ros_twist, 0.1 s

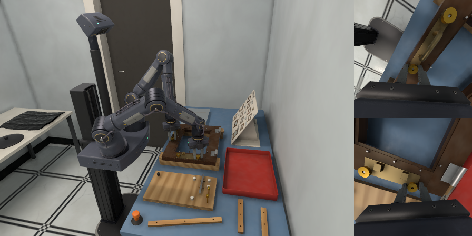R 519 -8 91, 1 0 -100, 91 42 1, 31. L 315 167 90, 0 0 -100, 90 44 1, 25. Base. Camera 705 -1111 907, -24 86 -45, 97 24 -5

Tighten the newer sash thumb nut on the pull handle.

right_twist: {linear: {x: 0.000, y: 0.000, z: 0.000}, angular: {x: -0.01, y: 0.02, z: 2.14}}
right_gripper: {position: 0.031}
left_twist: {linear: {x: -0.009, y: 0.003, z: -0.003}, angular: {x: 0.00, y: 0.01, z: -2.01}}
left_gripper: {position: 0.017}
cmd_vel: {linear: {x: 0.000, y: 0.000}, angular: {z: 0.00}}
